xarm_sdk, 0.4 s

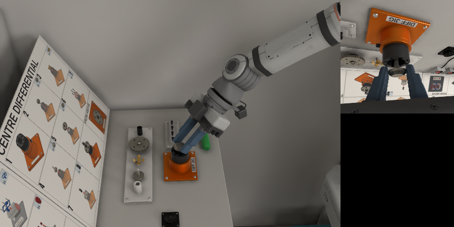R 576 -36 81, 63 31 -72, -44 90 -1, 27. Base. Camera 595 675 794, 1 -76 -65, -100 0 -2
arm.set_servo_cartesian([576.5, -36.2, 81.4, -179.6, 44.2, -153.4])
arm.set_gripper_position(210)
base.move(0.0, 0.0, 0.0)

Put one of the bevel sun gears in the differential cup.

arm.set_servo_cartesian([576.0, -36.5, 76.4, -179.5, 44.2, -153.3])
arm.set_gripper_position(164)
base.move(-0.3, 0.0, 0.0)
